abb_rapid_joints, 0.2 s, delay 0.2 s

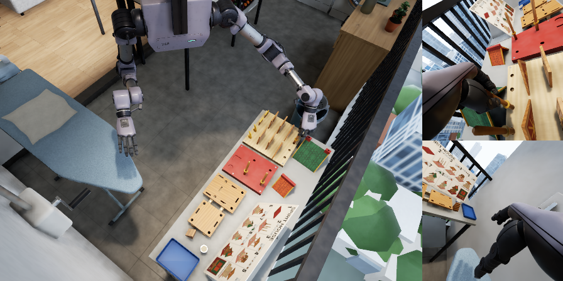R joints -20 8 135 0 -55 1, 418 -301 260, 39 -10 -91, 92 9 39, 96, tips 15 -12 123, 26 105 124, 5 106 125, -16 106 122, -40 102 103. L joints 5 50 69 77 -53 -47, 445 599 115, 0 0 -100, -94 34 0, 7, tips 17 -38 124, 22 -60 125, 5 -60 125, -11 -40 66, -27 -38 60. Torso joints 619. Base. Camera 1116 -177 1381, -49 18 -85, 26 96 6
T_ROB_R: MoveAbsJ [-20.1,8.1,135.0,-0.2,-54.8,0.5], vmax, fine, tool0;
T_ROB_R: g_MoveTo 96.0;
T_ROB_R: Set_thumb [15.0,-12.1,123.1];
T_ROB_R: Set_index [25.9,105.5,124.4];
T_ROB_R: Set_middle [5.0,106.4,125.3];
T_ROB_R: Set_ring [-16.1,106.2,121.7];
T_ROB_R: Set_little [-39.7,102.1,103.2];
T_ROB_L: MoveAbsJ [4.8,50.1,68.7,77.0,-52.8,-47.1], vmax, fine, tool0;
T_ROB_L: g_MoveTo 6.9;
T_ROB_L: Set_thumb [16.9,-38.1,124.4];
T_ROB_L: Set_index [21.6,-60.0,125.5];
T_ROB_L: Set_middle [5.0,-60.0,124.8];
T_ROB_L: Set_ring [-11.3,-40.1,66.3];
T_ROB_L: Set_little [-27.0,-37.6,60.0];
Set_torso [618.9];
Set_base [0.0,0.0,0.0];

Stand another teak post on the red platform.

T_ROB_R: Set_thumb [15.0,-12.0,123.1];
T_ROB_R: Set_index [25.9,105.4,124.4];
T_ROB_R: Set_middle [5.0,106.3,125.3];
T_ROB_R: Set_ring [-16.1,106.2,121.8];
T_ROB_R: Set_little [-39.7,102.0,103.2];
T_ROB_L: MoveAbsJ [4.6,50.4,69.1,77.1,-52.8,-46.7], vmax, fine, tool0;
T_ROB_L: g_MoveTo 0.0;
T_ROB_L: Set_thumb [18.0,-45.6,122.2];
T_ROB_L: Set_index [21.6,-57.0,124.5];
T_ROB_L: Set_middle [5.0,-57.3,123.8];
T_ROB_L: Set_ring [-11.3,-40.1,66.7];
T_ROB_L: Set_little [-27.1,-37.7,60.3];
